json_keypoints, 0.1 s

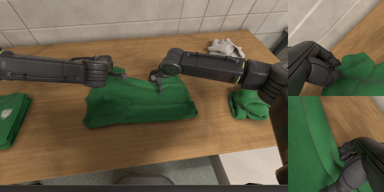R 533 -54 825, -20 -3 -98, 88 43 -20, 70, tips 12 -2 104, 18 80 106, 3 81 106, -11 80 103, -23 82 89. L 545 142 913, 30 5 -95, -95 -9 -30, 0, tips 12 -39 102, 19 -49 106, 4 -48 105, -10 -41 102, -24 -43 92. Base. Head 0 55. Camera 126 0 1333, 57 0 -82, 0 -100 0
{"right": {"points": [557.0, -50.9, 942.0, 493.0, -73.4, 833.3, 572.1, -34.8, 815.8], "thumb": [12.3, -1.8, 104.4], "index": [17.7, 80.4, 105.6], "middle": [3.3, 80.8, 105.5], "ring": [-11.0, 80.4, 102.5], "little": [-23.1, 81.6, 89.1]}, "left": {"points": [509.4, 136.1, 1027.6, 535.9, 140.9, 910.3, 554.9, 142.7, 916.3], "thumb": [12.3, -38.9, 102.2], "index": [19.3, -48.9, 106.1], "middle": [3.8, -47.8, 105.5], "ring": [-10.4, -41.1, 102.5], "little": [-23.5, -42.6, 92.0]}, "base": [0.0, 0.0, 0.000], "head": [-0.001, 0.960]}

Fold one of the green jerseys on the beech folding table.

{"right": {"points": [559.3, -76.7, 942.3, 494.9, -99.4, 833.8, 574.1, -60.6, 816.0], "thumb": [12.3, -1.9, 104.5], "index": [17.7, 80.5, 105.6], "middle": [3.3, 80.9, 105.5], "ring": [-11.0, 80.6, 102.5], "little": [-23.0, 81.7, 89.3]}, "left": {"points": [509.3, 135.9, 1027.6, 535.9, 140.8, 910.3, 554.9, 142.6, 916.3], "thumb": [16.6, -62.6, 88.7], "index": [16.2, -29.0, 96.9], "middle": [3.6, -39.1, 101.6], "ring": [-10.4, -41.0, 102.5], "little": [-23.5, -43.4, 91.9]}}
